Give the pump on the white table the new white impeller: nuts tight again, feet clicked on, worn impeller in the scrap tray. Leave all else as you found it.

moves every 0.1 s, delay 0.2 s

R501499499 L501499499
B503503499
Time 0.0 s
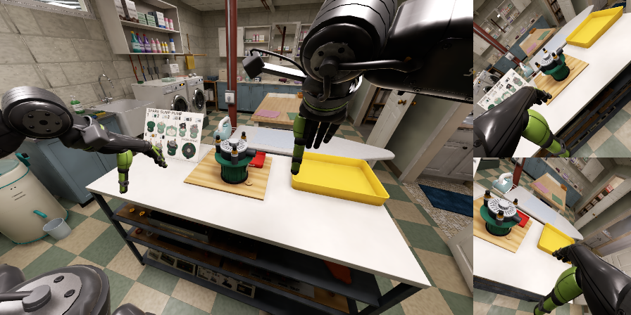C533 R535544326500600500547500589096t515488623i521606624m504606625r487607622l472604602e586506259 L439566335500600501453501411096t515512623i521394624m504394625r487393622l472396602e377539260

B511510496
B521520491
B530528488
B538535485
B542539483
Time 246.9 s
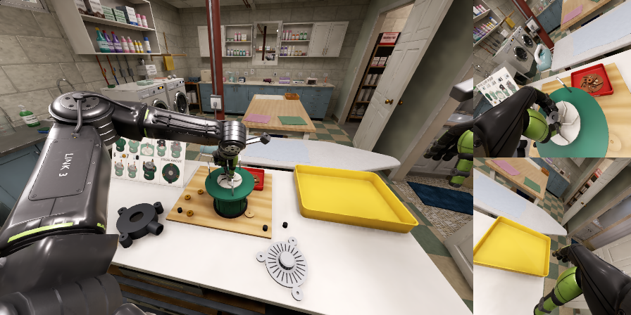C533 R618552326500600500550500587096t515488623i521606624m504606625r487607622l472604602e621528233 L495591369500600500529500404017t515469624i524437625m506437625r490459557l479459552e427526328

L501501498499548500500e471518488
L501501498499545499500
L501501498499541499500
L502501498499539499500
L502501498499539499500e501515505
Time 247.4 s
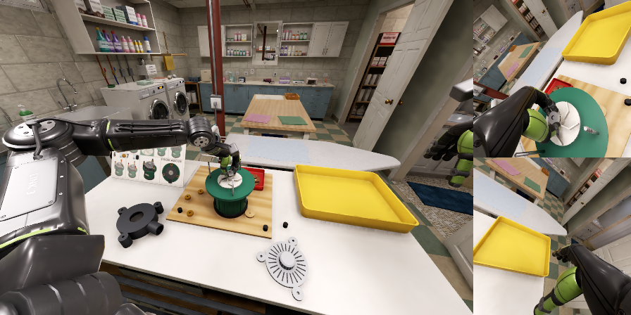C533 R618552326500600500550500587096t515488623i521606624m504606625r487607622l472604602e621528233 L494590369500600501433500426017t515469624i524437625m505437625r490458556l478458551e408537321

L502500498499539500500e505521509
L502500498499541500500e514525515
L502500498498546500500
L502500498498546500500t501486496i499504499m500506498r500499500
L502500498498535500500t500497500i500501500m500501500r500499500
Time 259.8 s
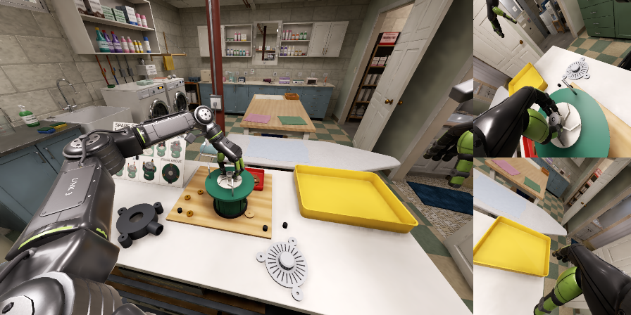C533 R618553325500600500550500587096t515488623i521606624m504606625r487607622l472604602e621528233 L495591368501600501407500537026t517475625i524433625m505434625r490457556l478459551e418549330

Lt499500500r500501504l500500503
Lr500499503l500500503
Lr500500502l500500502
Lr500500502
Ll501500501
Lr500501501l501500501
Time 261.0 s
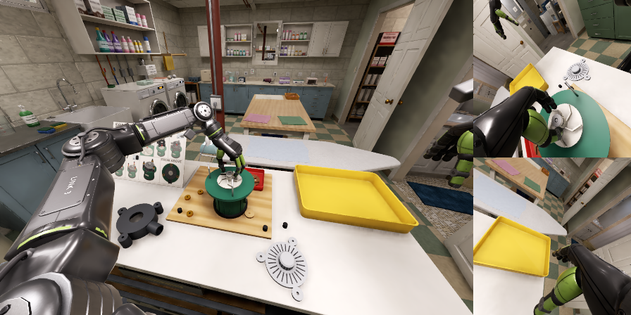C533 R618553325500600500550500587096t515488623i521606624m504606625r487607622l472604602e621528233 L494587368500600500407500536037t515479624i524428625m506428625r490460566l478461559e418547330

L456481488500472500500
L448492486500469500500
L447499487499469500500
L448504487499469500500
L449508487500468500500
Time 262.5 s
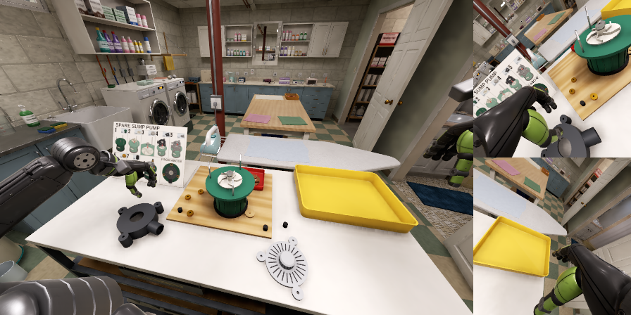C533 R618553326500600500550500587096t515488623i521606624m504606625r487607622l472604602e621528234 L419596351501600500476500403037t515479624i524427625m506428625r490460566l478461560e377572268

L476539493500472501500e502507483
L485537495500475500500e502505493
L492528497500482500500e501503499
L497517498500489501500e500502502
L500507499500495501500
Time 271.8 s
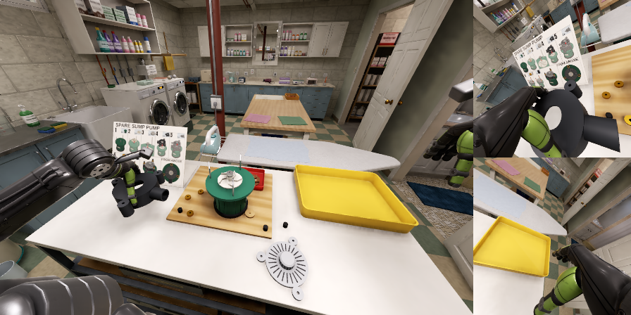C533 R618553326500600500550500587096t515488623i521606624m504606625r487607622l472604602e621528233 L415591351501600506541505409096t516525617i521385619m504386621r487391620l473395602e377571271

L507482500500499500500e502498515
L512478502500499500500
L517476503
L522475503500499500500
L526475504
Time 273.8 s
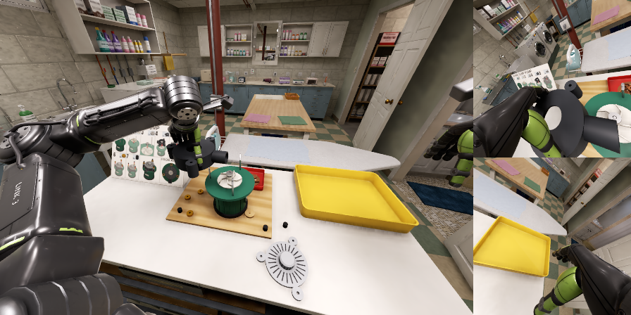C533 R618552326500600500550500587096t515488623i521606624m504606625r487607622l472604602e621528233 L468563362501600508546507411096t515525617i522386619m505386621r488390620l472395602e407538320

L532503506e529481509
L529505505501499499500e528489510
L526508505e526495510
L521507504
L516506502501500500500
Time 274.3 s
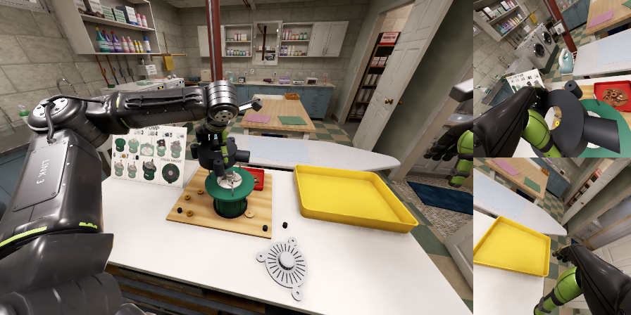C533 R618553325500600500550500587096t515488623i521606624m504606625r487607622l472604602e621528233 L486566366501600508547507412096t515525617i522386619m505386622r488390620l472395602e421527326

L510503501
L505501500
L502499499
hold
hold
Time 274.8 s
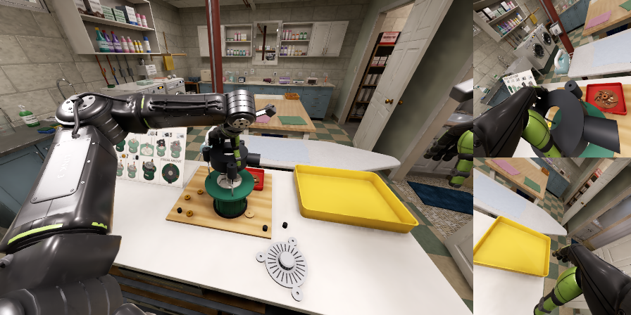C533 R618553325500600500550500587096t515488623i521606624m504606625r487607622l472604602e621528232 L494570368501600509547508412096t515525617i522386619m505386622r488391620l472395602e429527329

hold
Li497541506r502509502
hold
L498498498
Lr502510503
L499497499
hold
Lr501507502
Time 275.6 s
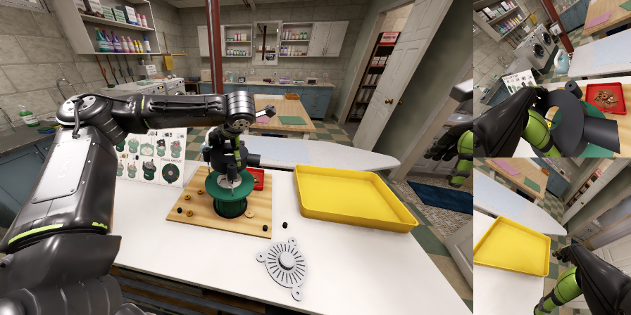C533 R618553325500600500550500587096t515488623i521606624m504606625r487607622l472604602e621528233 L494570368501600509547508412096t515525617i522386619m505386622r488391620l472395602e429527329

Lr501506501
hold
Lm502526502r502508502
Lr502510503
hold
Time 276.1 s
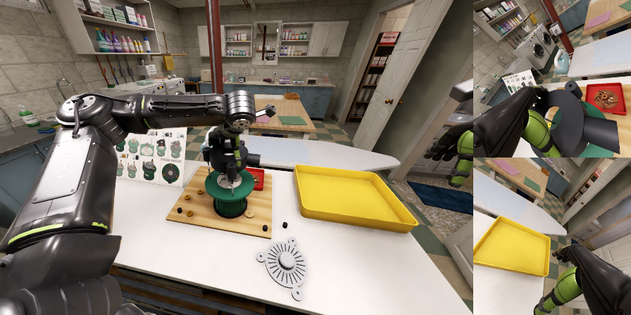C533 R618553325500600500550500587096t515488623i521606624m504606625r487607622l472604602e621528233 L494570368501600509547508412096t515525617i522386619m505386622r488390620l472395602e429527329

hold
hold
Lt498448508i497542505r501508502
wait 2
L499500499499499500500
L499503500498498500500
L499504500
L499504499
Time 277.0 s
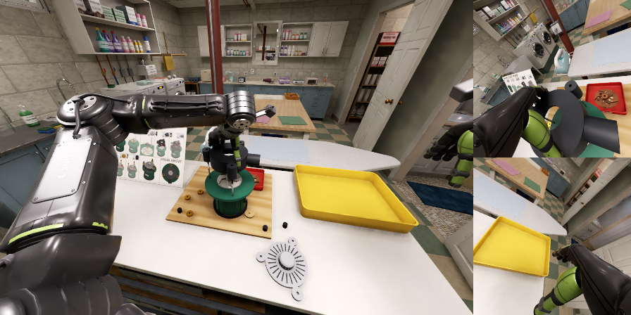C533 R618553325500600500550500587096t515488623i521606624m504606625r487607622l472604602e621528233 L494571368501600509548507412096t515525617i522386619m505386622r488390620l472395602e429527329

L499504499
L500502499
L500500498
hold
hold
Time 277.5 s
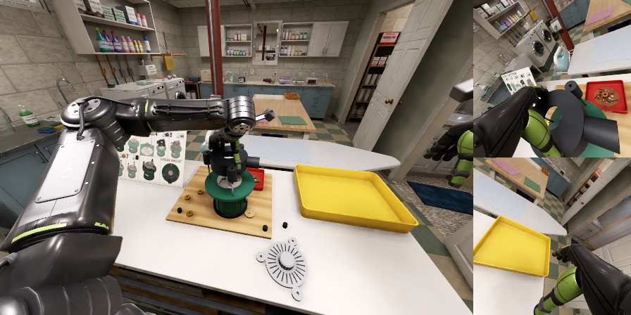C533 R618553325500600500550500587096t515488623i521606624m504606625r487607622l472604602e621528233 L494574369500600507549506413096t515525617i522386619m505386622r488390620l472395602e429529330

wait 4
Lt499448508r501509502
L499500499
L499505499
L500510498
L500514498
L499516498
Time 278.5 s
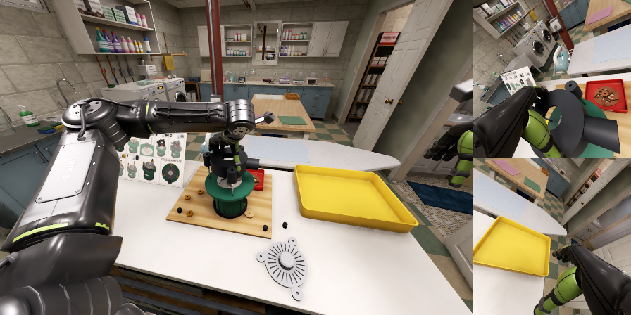C533 R618553325500600500550500587096t515488623i521606624m504606625r487607622l472604602e621528233 L494576369501600507549506413096t515525617i522386619m505386622r488391620l472395602e429529330

L499516498e502505502
L499517498e502505502
L499518499e502507503
L499515499e502507503
L499513498e503507503
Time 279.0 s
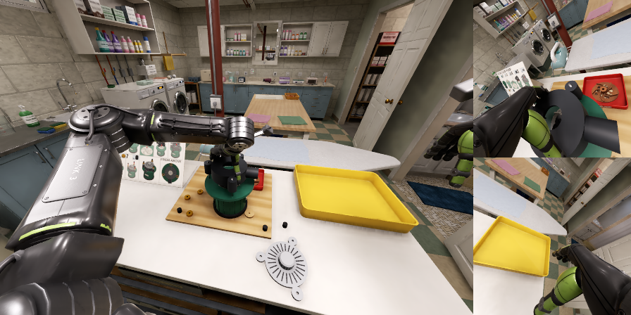C533 R618553325500600500550500587096t515488623i521606624m504606625r487607622l472604602e621528233 L494586369500600508549507413096t515525617i522386619m505386622r488391620l472395602e429533331

L500509498e502504502
L500506498
L500503498
L499500499i496543505m502526503r502508502
hold
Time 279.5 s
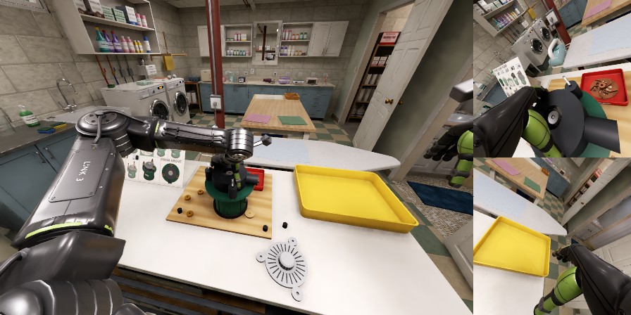C533 R618553325500600500550500587096t515488623i521606624m504606625r487607622l472604602e621528232 L494593368501600508549506413096t515525617i522386619m505386622r488391620l472395602e430536332

hold
L499500499t499471509i498521506m501513503r501504501
Lt501500500i501500500m500501500r499500500l500499500
L499499499t500502498i500498498m500498498r500498499l500498498
Lt499503497i500497497m500496497r500496497l500496497
Lt499507494i499491493m500490492r501490493l499486488
Lt497511486i499486488m500484485r500479483l498484486
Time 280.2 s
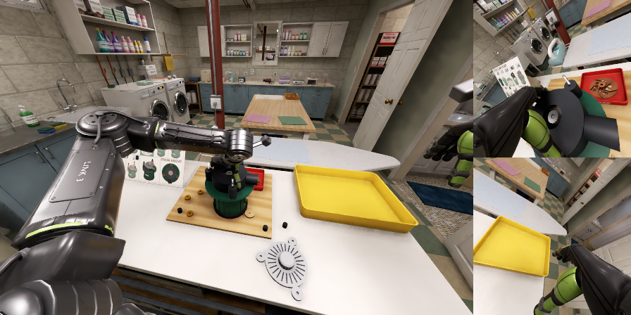C533 R618553326500600500550500587096t515488623i521606624m504606625r487607622l472604602e621528233 L494593369501600507549506413096t517527615i522383617m505383620r488388619l473394601e429536332

Lt497509487i499489491m500488489r500484487
Lt499504494i500495496m499495495r499491493l498493492
Lt502501500
hold
Lt501500501m500501501
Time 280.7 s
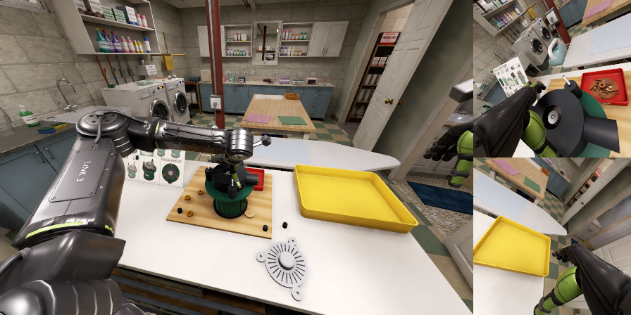C533 R618553325500600500550500587096t515488623i521606624m504606625r487607622l472604602e621528233 L494593369501600507549506413096t513537605i521369606m504369607r488369604l470376585e430536332

Li500501500
L500499499
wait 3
L499497499
L499492499499500500500
L500483499498500500500
L500473500497500500500
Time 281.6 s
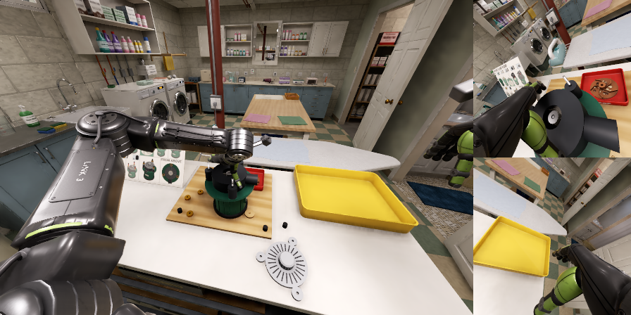C533 R618553325500600500550500587096t515488623i521606624m504606625r487607622l472604602e621528233 L494593368501600507549506413096t515537606i521371607m504370608r487369605l470376584e430536332

L500468500497500501500
L500466500497500501500
L500471499497500500500e503486496
L500480499497500500500
L499489499
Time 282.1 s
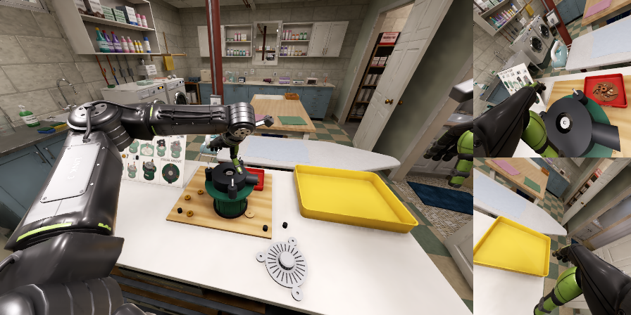C533 R618553325500600500550500587096t515488623i521606624m504606625r487607622l472604602e621528233 L494578369500600502549501413096t515537606i521371607m504370608r487369605l470376584e430531331

hold
L499498500
hold
hold
Lt500499501i500501501
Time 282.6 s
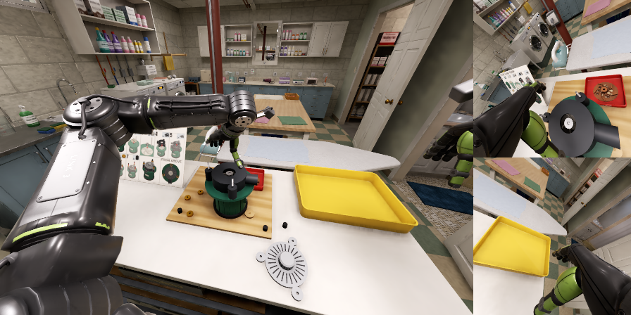C533 R618553325500600500550500587096t515488623i521606624m504606625r487607622l472604602e621528233 L494574369500600499549500413096t515537606i521371607m504370608r487369605l470376584e430528330

Lt500495505i501506506m501503503r500509505l500501501
Lt502488511i502515513m501511509r500546510l501520516
Lt502482514i502517514m502518514r501581488l505561517
Lt501481511i501516510m502520513r502574464l509579488
Li500511506r506540457l508559459
Lt498493503r503510472l507524462
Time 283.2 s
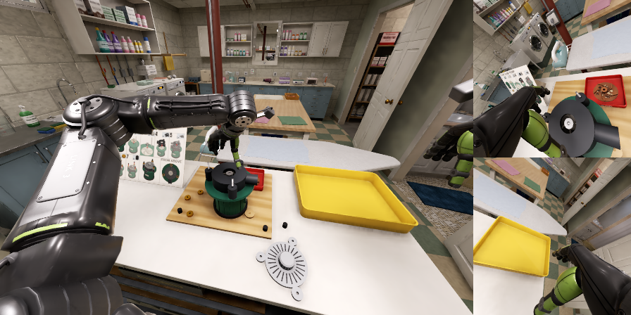C533 R618553325500600500550500587096t515488623i521606624m504606625r487607622l472604602e621528233 L494574369500600499549500413096t517522619i523385620m506383620r485438605l470420605e430528330

Lt498498501m500502501r500502489
Lr500501496
Lr500500498l500500498
Lr500500498l500500498
L502499496500501500500t500488501i500515501m500512500l500500497
L505498492500503500500t500487501
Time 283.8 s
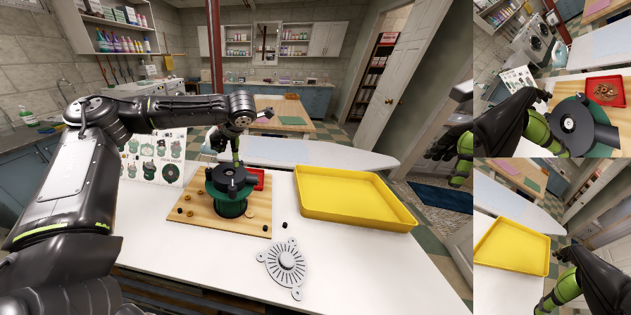C533 R618553325500600500550500587096t515488623i521606624m504606625r487607622l472604602e621528233 L494574369500600499549500413096t515512623i523394624m506394625r490460567l479461562e430528330

L512498484500507500500t500487501i501513500m500512500
L520499475500512500500i501509500m500512500
L526504467500516500500i500506500m500511500
L530509462500518500500i500505500m500505500e514497502
L532514460500519499500t500497498i500502500m500502500e517498503
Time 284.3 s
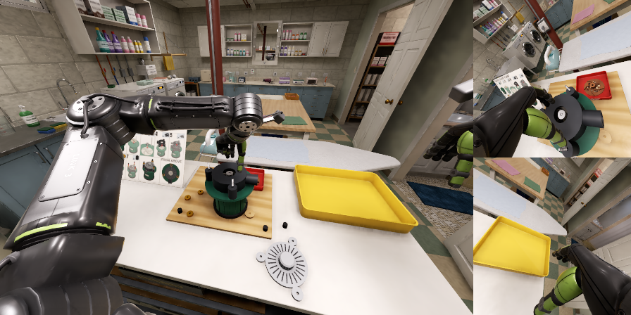C533 R618553325500600500550500587096t515488623i521606624m504606625r487607622l472604602e621528233 L501574360500600500536500407068t515496627i524413625m506412625r490460566l479461560e432527330

L531518461500520499500t500498500i500504500m500503500e519500504
L530522463500520500500t501476499i499513499m500514498r500500498l500499498
L529526464499520500500t500493500i500503500m500503500r499500500l500500499
L528528465499520500500t500501499i500495500m500496500r500500501
L526530466500520500500m500492501l500500501
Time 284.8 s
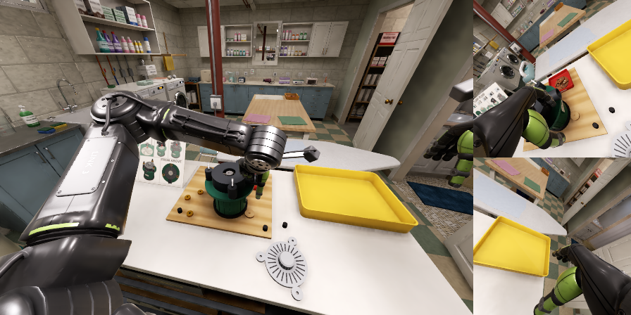C533 R618553326500600500550500587096t515488623i521606624m504606625r487607622l472604602e621528233 L518584340499600501499501400045t515484625i523424625m506423624r490460565l479461559e442527332

L525532467500520499500t500505500
L524534469500520499500e526515505
L522537471499520499500e526517503
L520540474499520500500
L517541478500519500500
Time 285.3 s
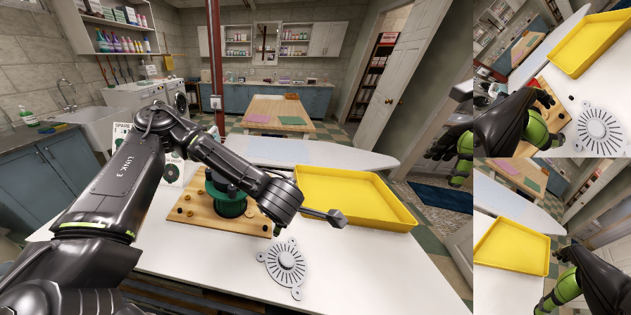C533 R618553326500600500550500587096t515488623i521606624m504606625r487607622l472604602e621528233 L533602322500600501462500408059t515490624i524416625m506416625r490460566l478461560e457534336

L512539483500517499500
L507532489500513499500e508520502
L502521495500509499500
L500511499500505499500
hold
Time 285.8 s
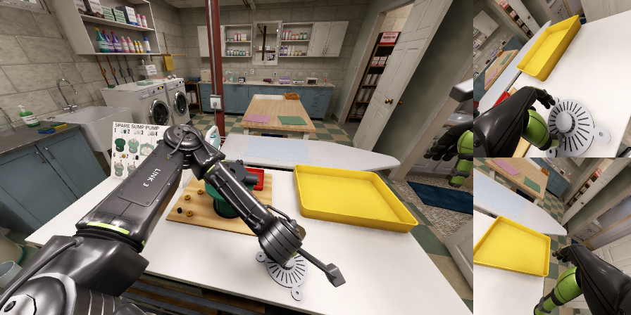C533 R618553325500600500550500587096t515488623i521606624m504606625r487607622l472604602e620528233 L540622312500600500435500424059t515490624i524416625m506416625r490460566l478461560e467546337

L498500500500500500500
hold
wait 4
L499499501
hold
hold
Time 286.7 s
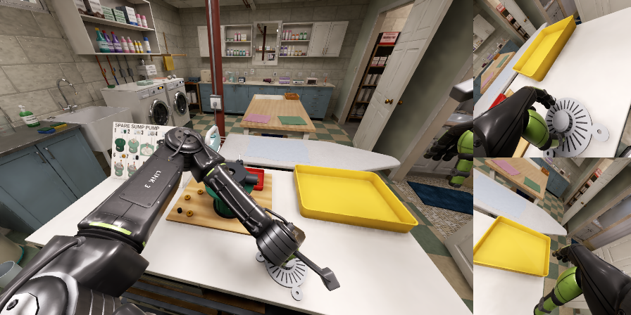C533 R618553325500600500550500587096t515488623i521606624m504606625r487607622l472604602e621528233 L540625312500600500433500425059t515490624i524416625m506416625r490460566l478461560e466548338

hold
L499502499
L499507499
L499513499
L499516499t500493500i500506500m500506500
L499514499t500487500i500512500m500512500
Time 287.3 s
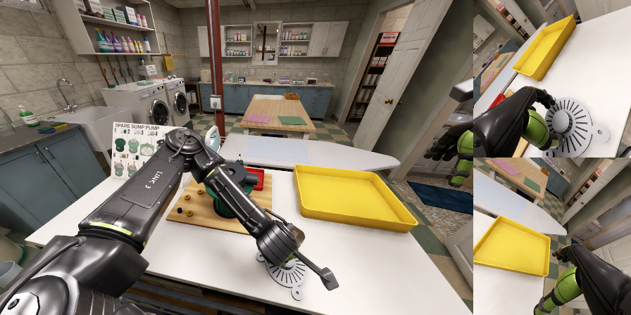C533 R618553326500600500550500587096t515488623i521606624m504606625r487607622l472604602e621528233 L541626312500600500433500425059t515490624i524416625m506416625r490460566l478461560e466550338

L499509499t500488500i500512500m500512500
L499504499t500497500i500512500m500512500
Lt501495499i500501500m500502499r500500499
Lt502483496i499505498m500506497r500500497l501500498
Lt503470493i498508498m500509496
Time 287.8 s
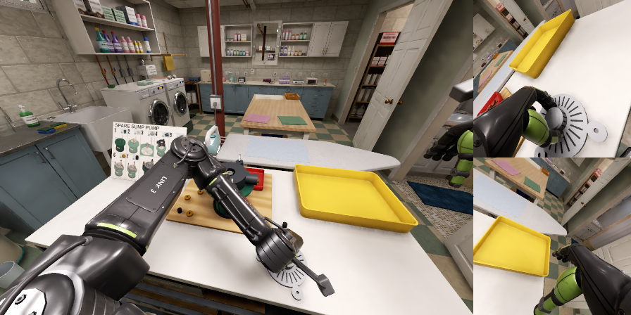C533 R618553326500600500550500587096t515488623i521606624m504606625r487607622l472604602e621528233 L541632312500600500434500425042t515483625i524426626m506425626r490460566l478461560e467555338

Lt503470492i498511497m499512496r500500497l501500497
Lt503471492i498514497m499514496r500500497
Lm500515496r500500497l501500497
L498499500r500500497
L498494500r500500497l500500498
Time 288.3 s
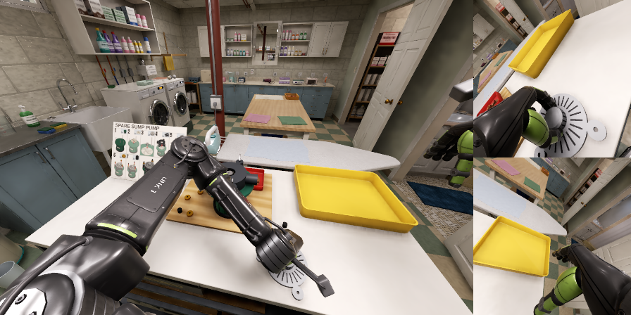C533 R618553326500600500550500587096t515488623i521606624m504606625r487607622l472604602e621528233 L541632312500600500433500425040t515481624i524426625m506426625r490460562l479461557e468555338

L499489500l500500498e499490500
L499485500r500499497l500500498e498487500
L499485499e499489499
L499490499t502471492l500499498
hold
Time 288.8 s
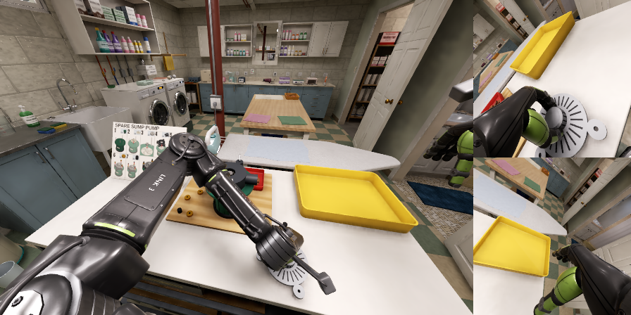C533 R618553325500600500550500587096t515488623i521606624m504606625r487607622l472604602e620528233 L541629312500600500433500425040t515481624i524426625m506426625r490460558l479461553e467552338

L499498500r499499499l500499499
hold
L499498500
L499493499r500498499l500499500
L499485499
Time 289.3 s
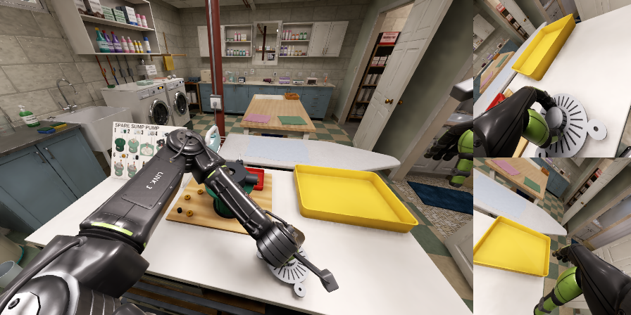C533 R618552325500600500550500587096t515488623i521606624m504606625r487607622l472604602e620528233 L541626312500600500433500425040t515481624i524426625m506426625r490459556l478459551e467550338

L498474501
L497463503
L495454505e484469496
L493448507e479465494
L491447509e476468492
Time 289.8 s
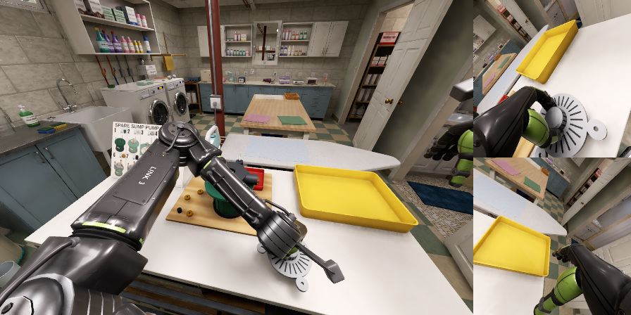C533 R618552325500600500550500587096t515488623i521606624m504606625r487607622l472604602e620528233 L540616313500600500433500425040t515481624i524426625m506426625r490457556l478458551e464543337

L489449511
L487450514500499500500
L485452517
L482454521500500501500
L479457524
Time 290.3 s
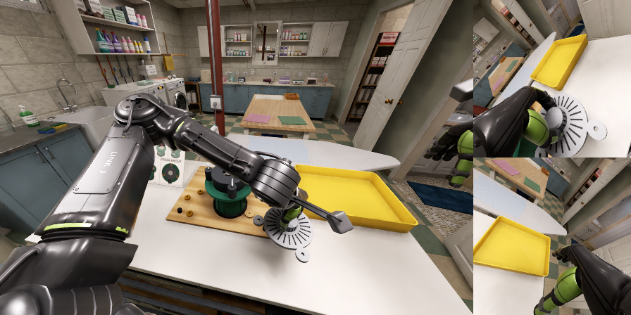C533 R618553325500600500550500587096t515488623i521606624m504606625r487607622l472604602e621528233 L536591318500600501433500425040t515481624i524426625m506426625r490457556l478458551e449527333

L475462527e466496491
L472468531e466500491
L470475534e467507492
L468483537e469512493
L467491539t501471492e471515494
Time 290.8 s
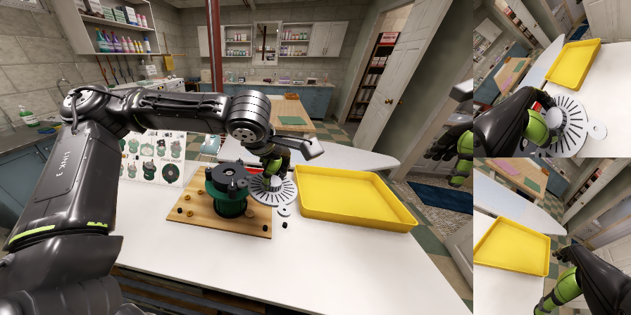C533 R618553326500600500550500587096t515488623i521606624m504606625r487607622l472604602e621528233 L523567333499600501434500425040t515481624i524426625m506426625r490457556l478458551e431524328

L466499539e473517494
L466507538e476518494
L468512536
L471515532501500501500
L476515527
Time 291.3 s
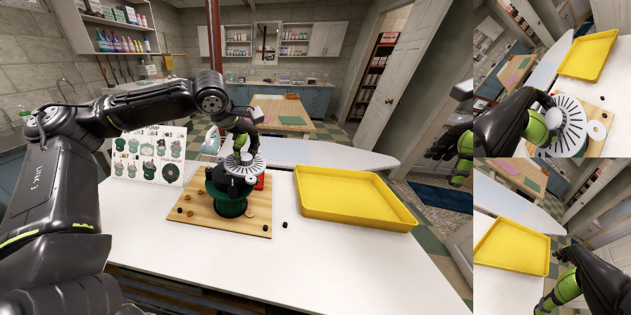C533 R618552326500600500550500587096t515488623i521606624m504606625r487607622l472604602e621528233 L505564355499600501434500425040t515481624i524426625m506426625r490457556l478458551e415532324

L484511519
L490506510
L496502503
hold
hold
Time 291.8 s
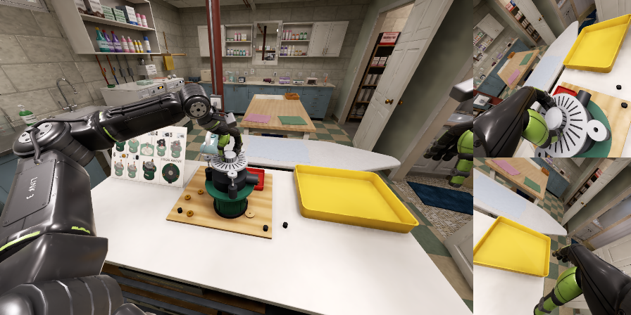C533 R618553325500600500550500587096t515488623i521606624m504606625r487607622l472604602e621528233 L494571368498600501434500425040t514481624i524426625m506426625r490457556l478458551e408539322

hold
L500498499
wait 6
L501498497
hold
hold
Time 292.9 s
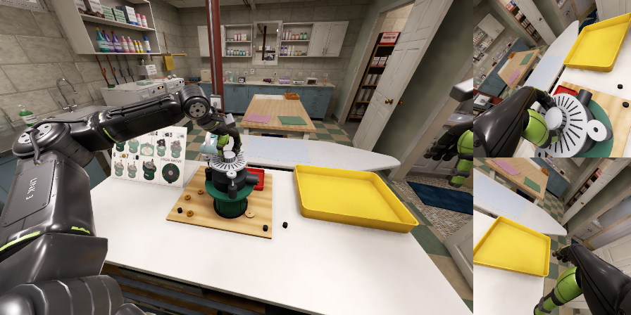C533 R618553326500600500550500587096t515488623i521606624m504606625r487607622l472604602e621528233 L494571369498600502434500425040t514481624i524426625m506426625r490457556l478458551e408540322

hold
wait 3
L500502499501499499500
L500504499
L500505498501499500500
L500505498
